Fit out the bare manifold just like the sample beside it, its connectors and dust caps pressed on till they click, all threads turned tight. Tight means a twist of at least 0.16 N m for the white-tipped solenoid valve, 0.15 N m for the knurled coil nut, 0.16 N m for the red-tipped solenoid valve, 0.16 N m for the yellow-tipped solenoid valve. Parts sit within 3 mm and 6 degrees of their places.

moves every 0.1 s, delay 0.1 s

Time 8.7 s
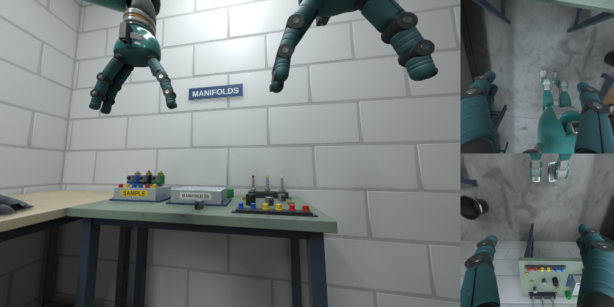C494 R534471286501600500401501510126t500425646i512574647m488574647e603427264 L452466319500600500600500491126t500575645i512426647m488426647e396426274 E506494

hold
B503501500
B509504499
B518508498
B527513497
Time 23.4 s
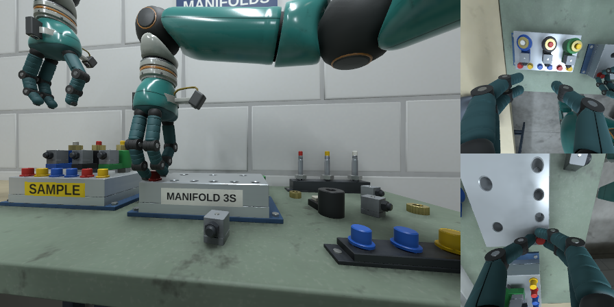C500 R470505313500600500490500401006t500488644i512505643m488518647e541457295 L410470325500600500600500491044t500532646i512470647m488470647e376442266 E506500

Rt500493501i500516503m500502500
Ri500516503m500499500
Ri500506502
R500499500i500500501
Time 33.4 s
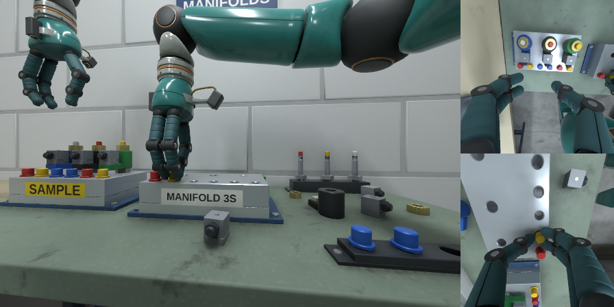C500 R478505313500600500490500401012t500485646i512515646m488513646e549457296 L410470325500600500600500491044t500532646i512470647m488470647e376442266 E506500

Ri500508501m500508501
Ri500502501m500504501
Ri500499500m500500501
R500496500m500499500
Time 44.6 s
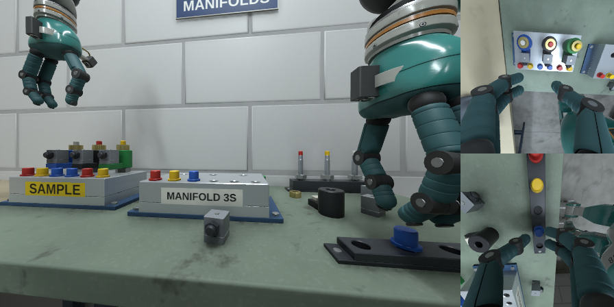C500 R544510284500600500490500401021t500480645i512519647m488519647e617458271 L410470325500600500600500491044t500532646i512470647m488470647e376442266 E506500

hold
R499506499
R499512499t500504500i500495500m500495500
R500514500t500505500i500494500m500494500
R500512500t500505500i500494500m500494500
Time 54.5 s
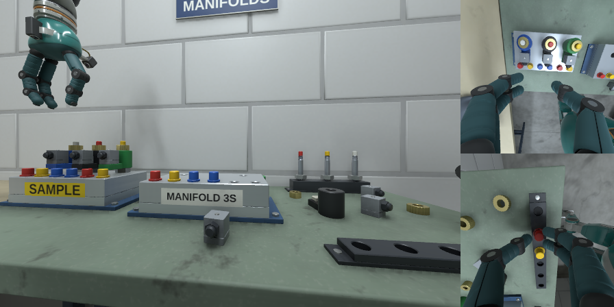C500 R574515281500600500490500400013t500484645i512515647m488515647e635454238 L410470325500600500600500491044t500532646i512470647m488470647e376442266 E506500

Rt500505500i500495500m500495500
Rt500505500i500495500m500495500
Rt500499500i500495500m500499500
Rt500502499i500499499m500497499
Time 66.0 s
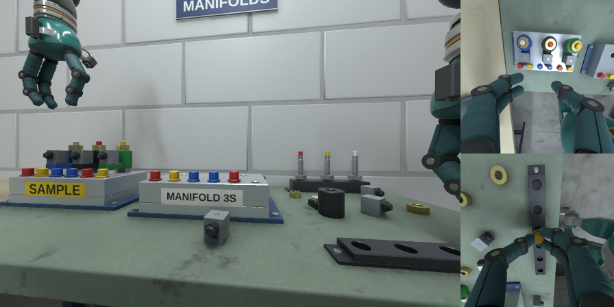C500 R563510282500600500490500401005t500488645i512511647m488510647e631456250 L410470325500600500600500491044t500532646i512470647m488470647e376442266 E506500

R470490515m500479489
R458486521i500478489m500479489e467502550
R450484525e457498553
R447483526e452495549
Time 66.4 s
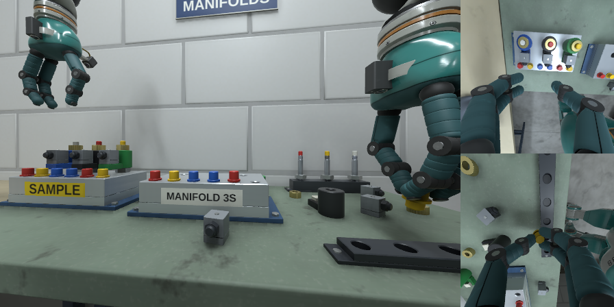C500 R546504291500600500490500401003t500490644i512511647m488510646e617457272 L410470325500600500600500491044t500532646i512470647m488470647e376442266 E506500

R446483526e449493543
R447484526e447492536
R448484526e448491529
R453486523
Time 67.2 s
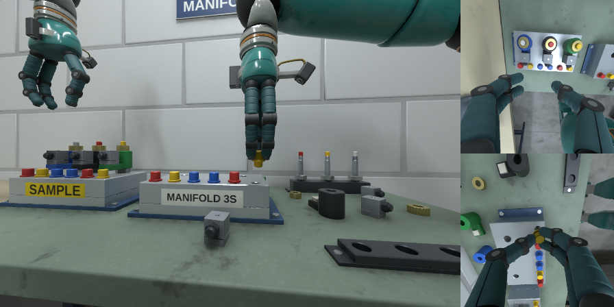C500 R511498308500600500490500401002t500490644i512511647m488510646e582454292 L410470325500600500600500491044t500532646i512470647m488470647e376442266 E506500

R500511500
hold
hold
hold
hold
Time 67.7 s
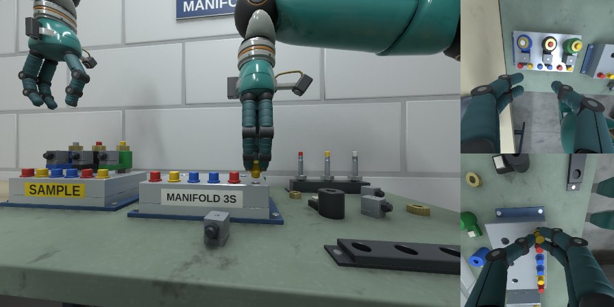C500 R511501308500600500490500401002t500490644i512511647m488510646e583456293 L410470325500600500600500491044t500532646i512470647m488470647e376442266 E506500

R500505498
R500509497
R500510500
R500510504
R500511503
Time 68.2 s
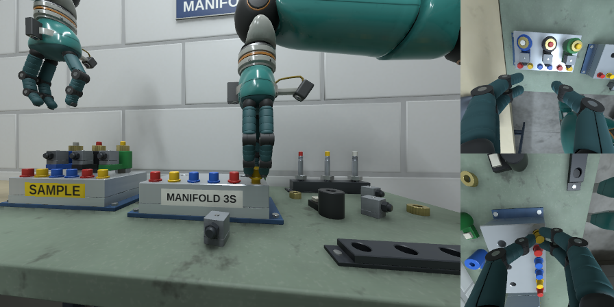C500 R511504308500600500490500401002t500490644i512511647m488510646e583458293 L410470325500600500600500491044t500532646i512470647m488470647e376442266 E506500

R501514503t500521488i500477488m500478489
R501515503
R501518503t500524486i500479490m500480490
R501519503
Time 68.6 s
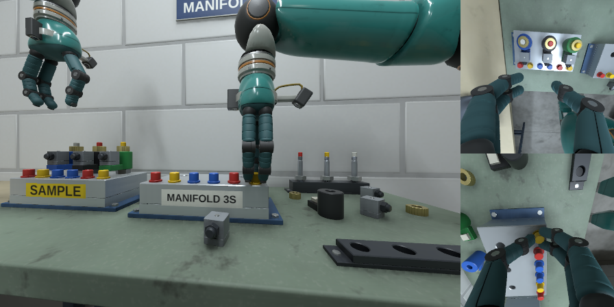C500 R511506308499600500490500400003t500489644i512511646m488509646e583459293 L410470325500600500600500491044t500532646i512470647m488470647e376442266 E506500

hold
R501514503
R501509503e500500500
R500505503
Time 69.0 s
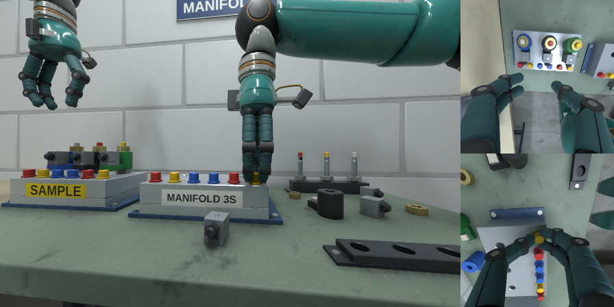C500 R511506308499600500490499400003t500490644i512511645m488509645e583459293 L410470325500600500600500491044t500532646i512470647m488470647e376442266 E506500

R500501502
R500500502
hold
hold
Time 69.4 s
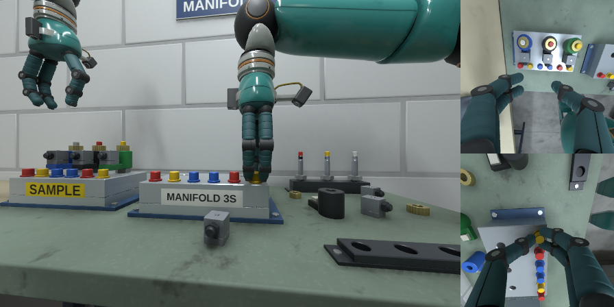C500 R511505308500600499490499401003t500490644i512512646m488509646e583458293 L410470325500600500600500491044t500532646i512470647m488470647e376442266 E506500

Rt500512495i500488496m500489496
Rt500499500i500499500m500499500
Rt500499500i500502500m500501500
Rt500498499i500503500m500503500
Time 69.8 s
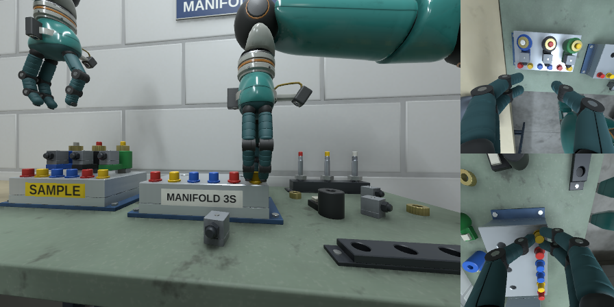C500 R511505308500600500490500401005t500488645i512512646m488510646e583458293 L410470325500600500600500491044t500532646i512470647m488470647e376442266 E506500

Rt500497499i500504500m500504500
Rt500494500i500506500m500508500
R501501500t500494501i500506500m500509501
Ri500503500
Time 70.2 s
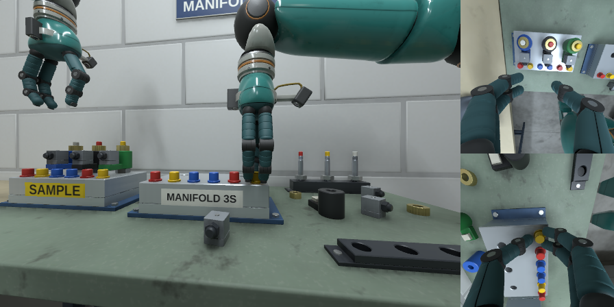C500 R511505309500600500490500401017t500483644i512518646m488517646e583458293 L410470325500600500600500491044t500532646i512470647m488470647e376442266 E506500

Rt500497501m500503501
hold
R500495500m500499500
R500487500m500499500
R494479499t500504500i500495500m500495500
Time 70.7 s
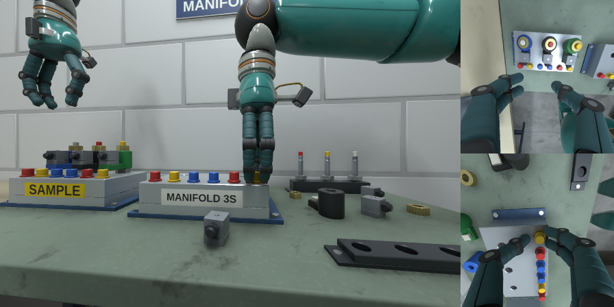C500 R512504309500600500490500401022t500480645i512519646m488519647e583457293 L410470325500600500600500491044t500532646i512470647m488470647e376442266 E506500

R484475497m500495500
R479482496t500505500i500495500m500495500
R482498496t500505500i500495500m500495500
R488511498t500504500i500495500m500495500
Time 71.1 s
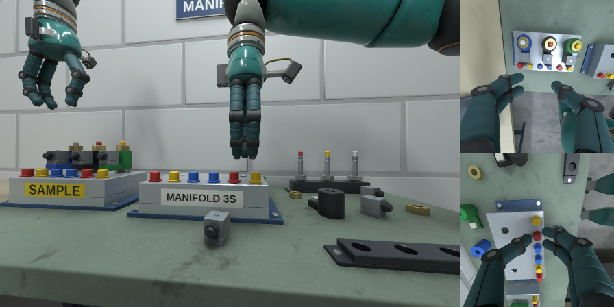C500 R505496307500600500490500401012t500485645i512515646m488514647e576453294 L410470325500600500600500491044t500532646i512470647m488470647e376442266 E506500

R495518500t500505500i500495500m500495500
R499518500t500505500i500495500m500494500
R500515499t500504500i500495500m500494500e501506501
R500513499t500504500i500495500m500495500e502502500
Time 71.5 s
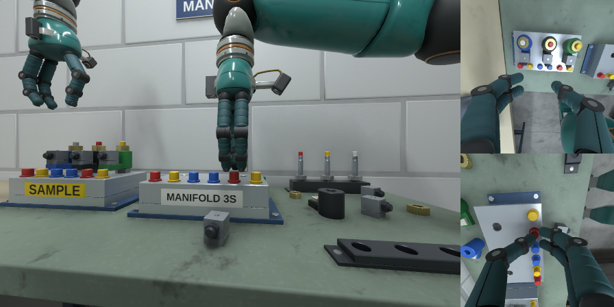C500 R503502307500600500490500401002t500490645i512510647m488509647e575456295 L410470325500600500600500491044t500532646i512470647m488470647e376442266 E506500

R500517498t500503501i500496500e501507501
R500519498
R499519497t500499501i500498499m500497499
R499516496t500508496i500491495m500489495
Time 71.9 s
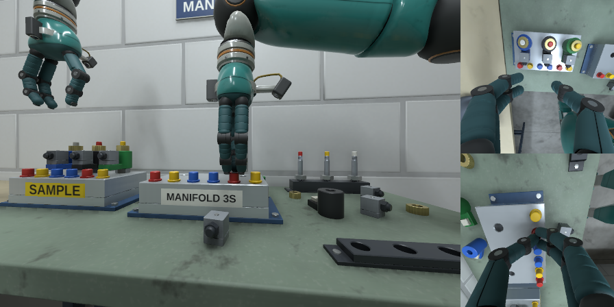C500 R503502308499600503489503401000t500494644i512505647m488505647e575455295 L410470325500600500600500491044t500532646i512470647m488470647e376442266 E506500

R499510495t500517490i500484491m500482490
R499503496t500522487i500481489m500478487
R500496498i500483491m500480489
R500493499t500517490m500483490
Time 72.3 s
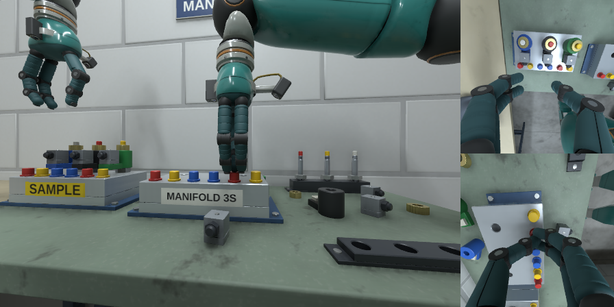C500 R503502307500600501490501401000t500499641i512501644m488500645e575455295 L410470325500600500600500491044t500532646i512470647m488470647e376442266 E506500

R500494500
R500498500
hold
hold
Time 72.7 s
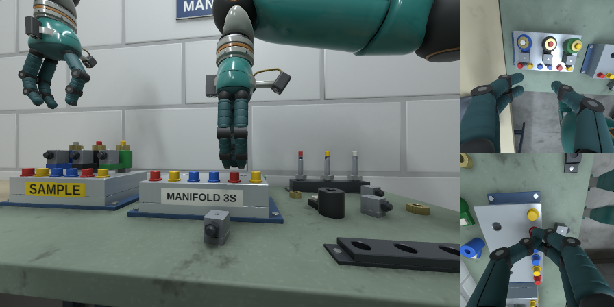C500 R503501307500600500490500401000t500499641i512500644m488500645e575455295 L410470325500600500600500491044t500532646i512470647m488470647e376442266 E506500

R500492500
R502485500
R512483499t500512494i500489494m500488494
R521488498t500506497i500494497m500493497
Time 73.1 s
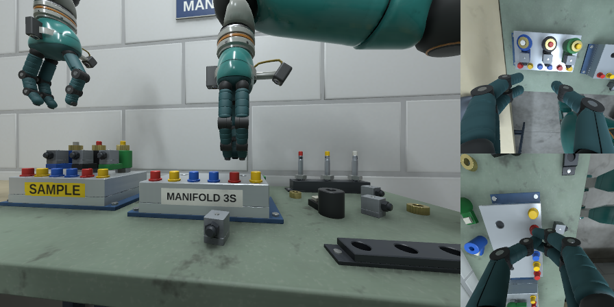C500 R505496307500600500490500401000t500498641i512500644m488500645e576452294 L410470325500600500600500491044t500532646i512470647m488470647e377442266 E506500

R520501498t500499500i500499499m500498499
R514515498t500495502i500503501m500502500
R507519499t500495502m500502500e508507499
R502517500
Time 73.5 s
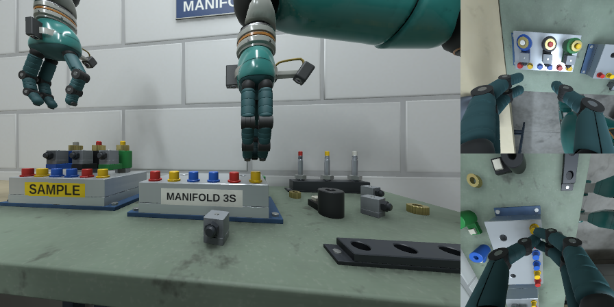C500 R511498306500600500490500401000t500496642i512503645m488502646e582454292 L410470325500600500600500491044t500532646i512470647m488470647e376442266 E506500

R500514501
R500513500
R499513499t500501500i500498499m500497499
R499515499t500509496i500490495m500489495
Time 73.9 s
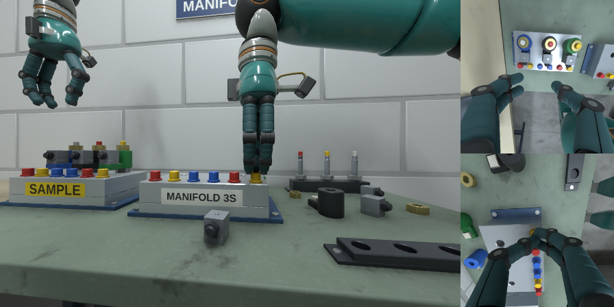C500 R511503307500600501490501401000t500497641i512503646m488503646e583456293 L410470325500600500600500491044t500532646i512470647m488470647e376442266 E506500

R500515499t500517490i500483491m500482490
Ri500483491m500481490
R500508499m500482490
R500502500t500514493
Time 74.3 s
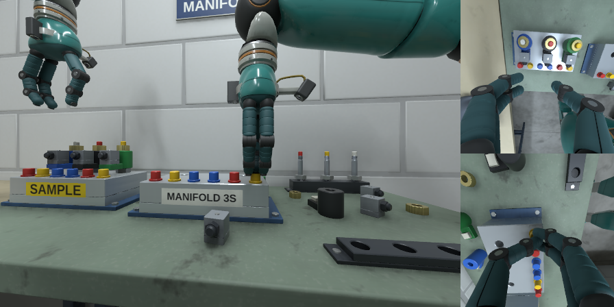C500 R511503306500600501490501401000t500500639i512501644m488501645e583457293 L410470325500600500600500491044t500532646i512470647m488470647e376442266 E506500

R500496500
R500491499
R500491500t500515492i500484492m500483491
Rm500484491
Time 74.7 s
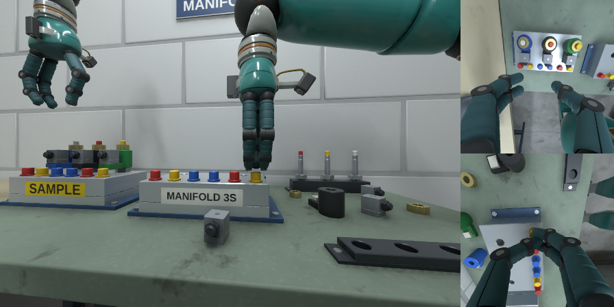C500 R511501306500600500490500401000t500500640i512500644m488500645e583455293 L410470325500600500600500491044t500532646i512470647m488470647e376442266 E506500

Ri500484491
Rt500515491
R500499500
R501492500
R504485502500502500500
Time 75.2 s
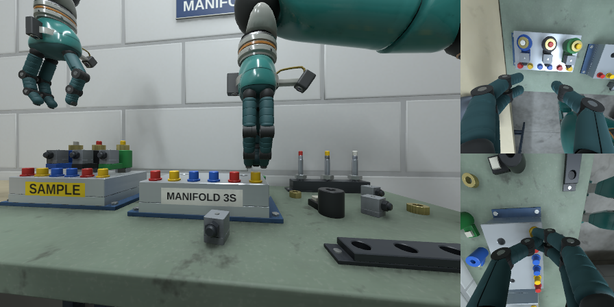C500 R511499306500600500490500401000t500501641i512500645m488500645e583455292 L410470325500600500600500491044t500532646i512470647m488470647e376442266 E506500

R515482509500506500500t500504496i500495496m500495496
R528484517500511500500t500485502i500514501m500514501
R540489525500517500500t500477504i500522502m500522502e528494487
R549494530500521500500t500472505e531497485
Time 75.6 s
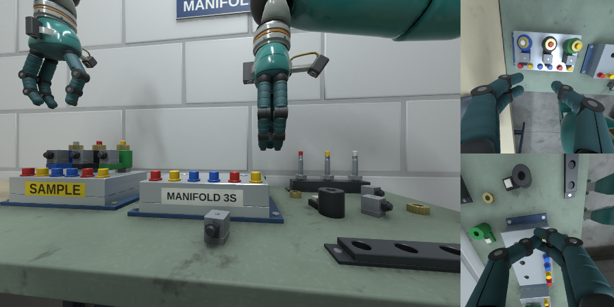C500 R523493313500600500474500404002t500490642i512510645m488510645e591452289 L410470325500600500600500491044t500532646i512470647m488470647e376442266 E506500

R553495532500522500500i500518502m500518502e530498484
R554496532500521500500t500490501
R553495532500521500500i500506500m500506500
R553496532500522499500t500499501
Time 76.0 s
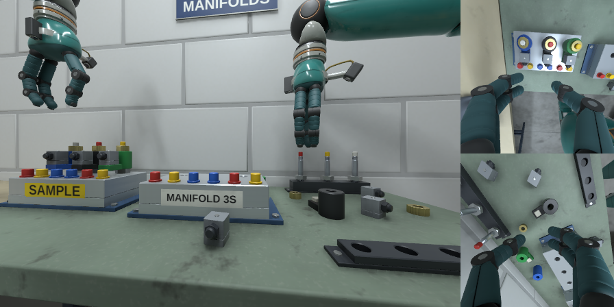C500 R543491325499600500447500415037t500472645i512526647m488526647e600452284 L410470325500600500600500491044t500532646i512470647m488470647e376442266 E506500

R553495532500522499500
R553495532500522500500t500501501
R554495532501522500500t500501500e504495496
R552497531501521499500
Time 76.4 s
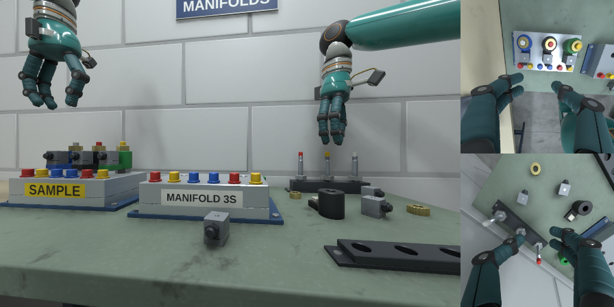C500 R570489341499600499419499441039t500472646i512528647m488527647e606451280 L410470325500600500600500491044t500532646i512470647m488470647e376442266 E506500

R544505527501518499500i500499500
R533516521500514500500
R519531512500508500500
R507540505
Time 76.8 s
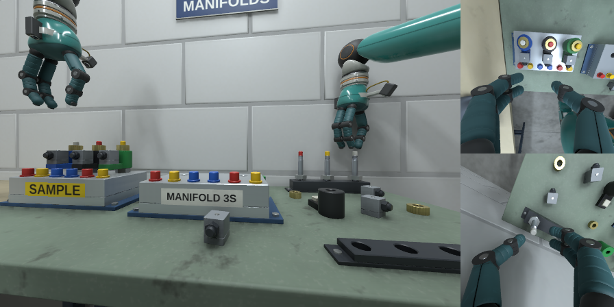C500 R585495350499600499409499459038t500472645i512527647m488527647e605455281 L410470325500600500600500491044t500532646i512470647m488470647e376442266 E506500

R501534501
R500523500
R500511500
R499504500
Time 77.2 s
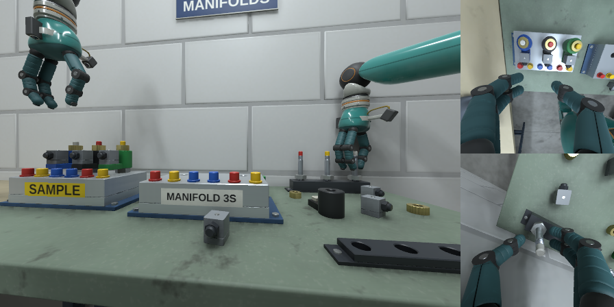C500 R586506350500600500409500459038t500472645i512527647m488528647e607459280 L410470325500600500600500491044t500532646i512470647m488470647e376442266 E506500

hold
hold
hold
R501505498500499500500
R501511496500498500500t500504500i500495500m500495500
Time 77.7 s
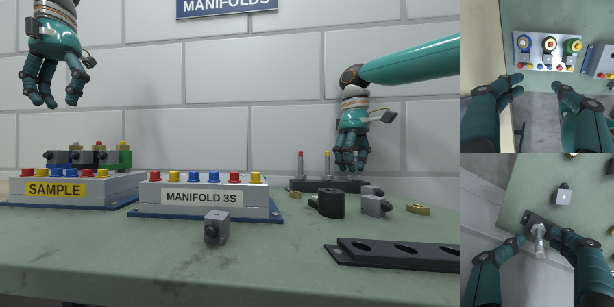C500 R585507350500600500409500459038t500472645i512527647m488528647e608460280 L410470325500600500600500491044t500532646i512470647m488470647e376442266 E506500

R501514497t500505500i500494500m500494500
R500513499i500494500m500494500e503501497
R500508500t500505500i500494500m500494500e501500499
Rt500505500i500494500m500494500
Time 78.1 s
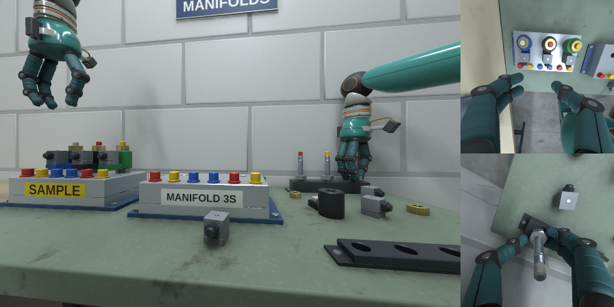C500 R586512349500600500409500458026t500477645i512520647m488521647e609462279 L410470325500600500600500491044t500532646i512470647m488470647e376442266 E506500

Rt500505500i500494500m500494500
Rt500501500i500498499m500498499
Rt500505498i500496498m500496498
Rt500510496i500493497m500493497
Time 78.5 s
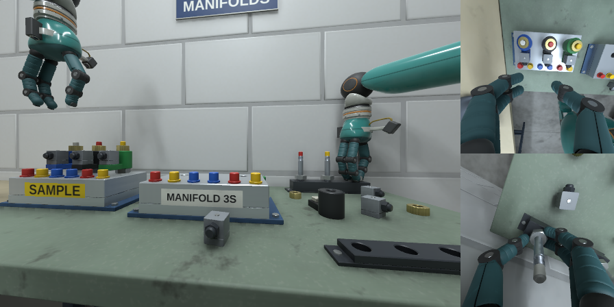C500 R586512349500600500409500458023t500478646i512518647m488519647e609462279 L410470325500600500600500491044t500532646i512470647m488470647e376442266 E506500

Rt500513495i500491497m500491497
Ri500491497
R500496500i500490497m500490497
R500491500
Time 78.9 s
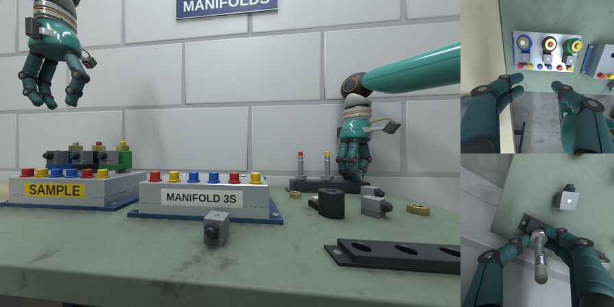C500 R586513349500600500409500458020t500480645i512518647m488518647e609462279 L410470325500600500600500491044t500532646i512470647m488470647e376442266 E506500

R500484500
R500480500
R500482500
R500488500
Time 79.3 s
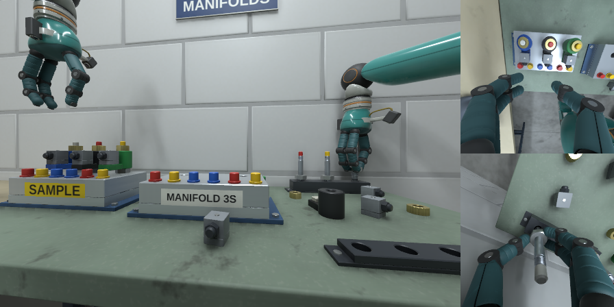C500 R586505349500600500409500458020t500480645i512517647m488518647e609459279 L410470325500600500600500491044t500532646i512470647m488470647e376442266 E506500

R500494500
hold
hold
R499492500500499499500
R497483499500498499500
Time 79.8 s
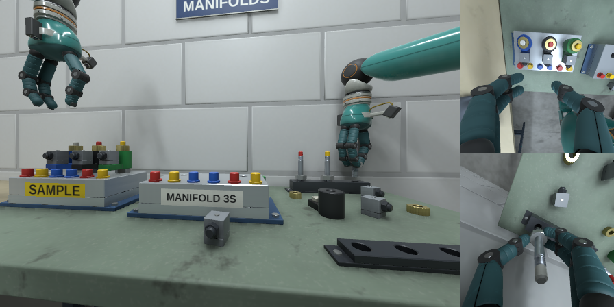C500 R586503349500600500409500458020t500480645i512517647m488518647e608458280 L410470325500600500600500491044t500532646i512470647m488470647e376442266 E506500

R488474498500494500500
R478470496500489500500
R462477493500481500500e487488506
R449488491500474500500e485492508
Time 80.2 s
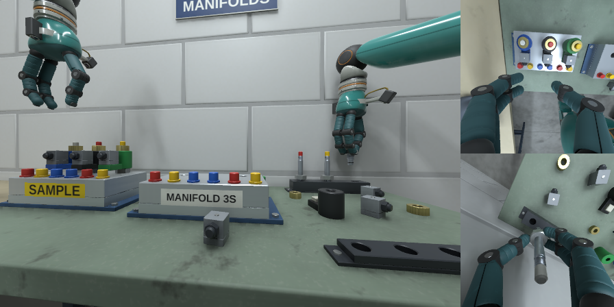C500 R579492348500600500416500446020t500480645i512517647m488518647e604453281 L410470325500600500600500491044t500532646i512470647m488470647e376442266 E506500

R443496490500471500500e482497511
R442498490500471500500e480499511
R442500490500471500500e475499514
R442499490500471500500
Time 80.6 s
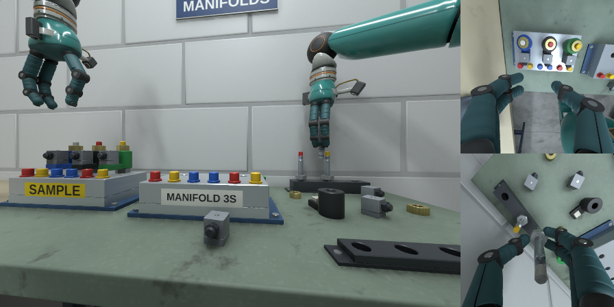C500 R557490344501600500442500419020t500480645i512517647m488518647e597452285 L410470325500600500600500491044t500532646i512470647m488470647e376442266 E506500

R442499489500470500500
R442500489500470501500
R442499490500471501500e465491510 Le500501500
R443499490500471500500e462488507
